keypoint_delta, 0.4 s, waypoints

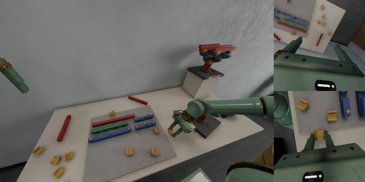R 211 530 280, -47 87 -17, -33 0 94, 31. L -389 158 193, 0 100 0, -92 0 -39, 110. Base. Head -23 38. Camera 598, 0 61 79, 100 0 0

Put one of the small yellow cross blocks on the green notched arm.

R553412527507516555549516539 L500500500 B500500500
